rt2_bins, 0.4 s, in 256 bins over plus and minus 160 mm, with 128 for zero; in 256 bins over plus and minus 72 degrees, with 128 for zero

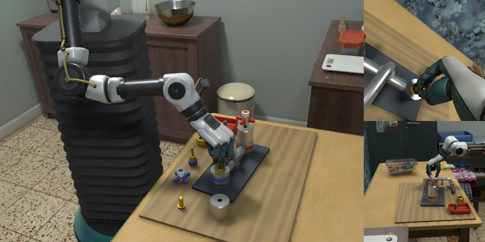R 455 -456 97, 0 0 -100, 91 -41 0, 3, tips 15 35 124, 24 53 126, 6 54 126, -10 41 60, -22 41 53. Base. Camera 512 -1253 682, -16 85 -50, 99 15 -7

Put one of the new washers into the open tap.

0 128 128 122 128 128 128 255 128 128 128 128 128 128 128 128 128 128 128 128 128 128 128 128 128 128
